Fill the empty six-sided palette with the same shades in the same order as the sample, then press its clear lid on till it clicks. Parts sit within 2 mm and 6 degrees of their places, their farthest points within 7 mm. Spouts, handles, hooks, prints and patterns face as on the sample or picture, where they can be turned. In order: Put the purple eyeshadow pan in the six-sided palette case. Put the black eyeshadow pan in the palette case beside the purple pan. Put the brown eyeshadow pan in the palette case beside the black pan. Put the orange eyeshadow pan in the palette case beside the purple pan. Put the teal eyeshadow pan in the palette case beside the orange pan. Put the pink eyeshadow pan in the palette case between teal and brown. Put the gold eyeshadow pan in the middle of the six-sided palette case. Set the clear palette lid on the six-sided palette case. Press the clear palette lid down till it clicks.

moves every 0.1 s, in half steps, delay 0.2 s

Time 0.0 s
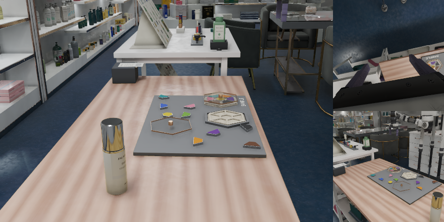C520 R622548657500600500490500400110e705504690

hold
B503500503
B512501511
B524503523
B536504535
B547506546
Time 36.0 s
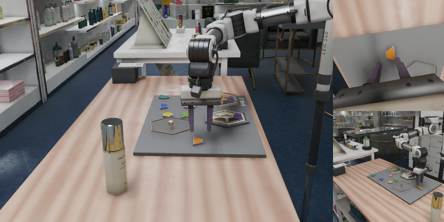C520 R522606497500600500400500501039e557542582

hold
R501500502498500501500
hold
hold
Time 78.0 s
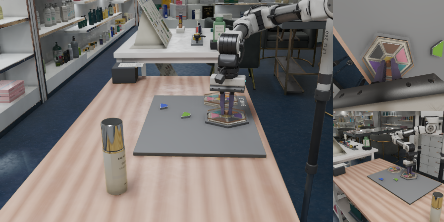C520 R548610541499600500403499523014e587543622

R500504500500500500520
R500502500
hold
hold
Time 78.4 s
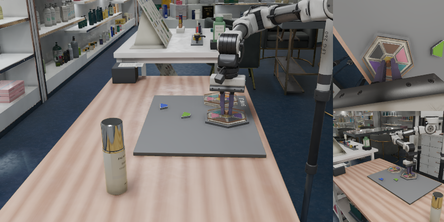C520 R548610541500600500403500523014e587543622

hold
hold
R502500499
R502486499
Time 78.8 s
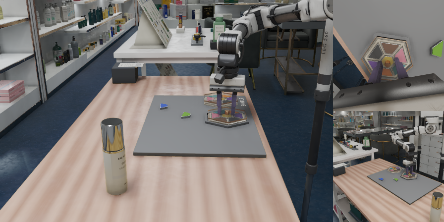C520 R548610541499600500403499523034e587542622

R500466500500500500526
R500438500
R500418500e495468504
R500408500
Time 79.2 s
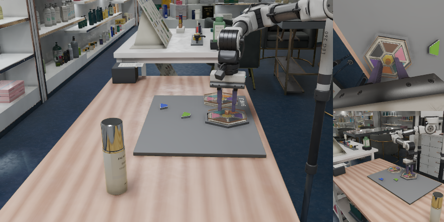C520 R548605541500600500403500523034e587541623

R500410500
R500426500
R500448500
R500474500
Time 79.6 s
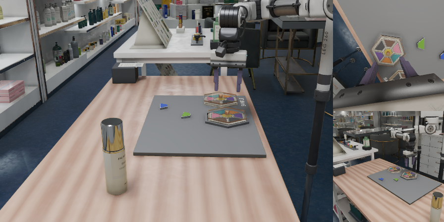C520 R548587541499600500403499523060e586533623

hold
R500500500
hold
hold
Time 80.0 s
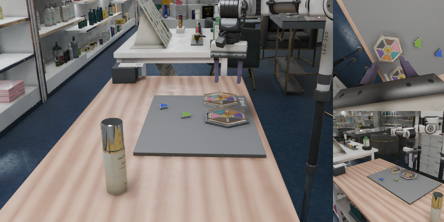C520 R548582541499600500403499523060e585529623

hold
hold
hold
hold
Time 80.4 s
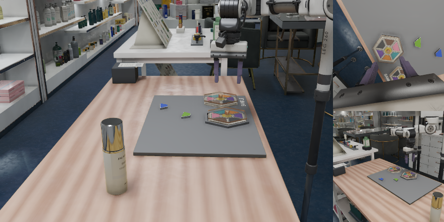C520 R548582541499600500403499523060e585529623

hold
hold
hold
hold
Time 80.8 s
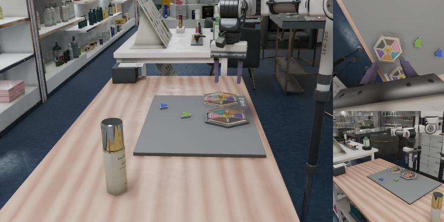C520 R548583541499600500403499523060e585529623

done
